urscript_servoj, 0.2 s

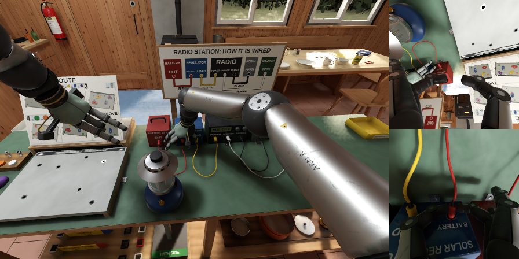R joints 96 -4 -126 44 -51 28 51, 726 2 41, 17 18 -97, -17 97 15, 11, tips 0 -18 129, 23 78 145, 0 11 131, -23 77 145. L joints 138 51 -121 110 -71 17 37, 567 272 278, 32 -11 -94, 36 93 1, 24, tips 0 22 129, 23 -101 131, 0 -20 131, -23 -103 129. Torso joints 697. Base. Camera 141 -6 614, 77 -7 -64, -9 -100 0
servoj([1.6840, -0.0656, -2.2044, 0.7710, -0.8926, 0.4846, 0.8901]) # right
rq_move(233) # right
set_thumb([0.000, -0.018, 0.129]) # right
set_index([0.023, 0.078, 0.145]) # right
set_middle([0.000, 0.011, 0.131]) # right
set_ring([-0.023, 0.077, 0.145]) # right
servoj([2.4006, 0.8969, -2.1188, 1.9156, -1.2334, 0.3013, 0.6431]) # left
rq_move(206) # left
set_thumb([0.000, 0.022, 0.129]) # left
set_index([0.023, -0.101, 0.131]) # left
set_middle([0.000, -0.020, 0.131]) # left
set_ring([-0.023, -0.103, 0.129]) # left
set_torso([0.697])
set_base([0.000, 0.000, 0.0000])

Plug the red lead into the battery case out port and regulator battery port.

servoj([1.6844, -0.0656, -2.2040, 0.7729, -0.8930, 0.4831, 0.8908]) # right
rq_move(212) # right
set_thumb([0.000, -0.024, 0.128]) # right
set_index([0.023, 0.087, 0.140]) # right
set_middle([0.000, 0.020, 0.130]) # right
set_ring([-0.023, 0.086, 0.140]) # right
rq_move(205) # left
set_index([0.023, -0.104, 0.128]) # left
set_ring([-0.023, -0.102, 0.130]) # left
